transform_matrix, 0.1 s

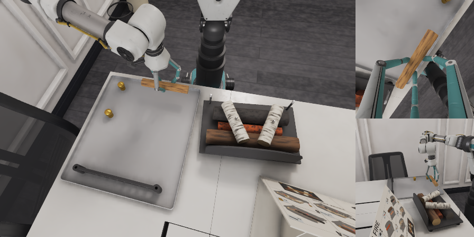R 333 -197 82, -11 2 -99, -98 16 11, 43, tips 0 -22 202, 26 16 200, -27 16 200. Base. Camera 792 -65 694, -45 -10 -89, -9 99 -7
matrix: -0.158 -0.981 -0.112 0.333 -0.987 0.157 0.018 -0.197 0.000 0.113 -0.994 0.082; gripper: 0.043; thumb: 0.000 -0.022 0.202; index: 0.026 0.016 0.200; middle: -0.027 0.016 0.200
base: 0.000 0.000 0.000

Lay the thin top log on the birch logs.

matrix: -0.140 -0.983 -0.122 0.353 -0.990 0.139 0.018 -0.155 -0.001 0.123 -0.992 0.136; gripper: 0.028; thumb: 0.000 0.005 0.193; index: 0.015 -0.005 0.195; middle: -0.015 -0.006 0.194
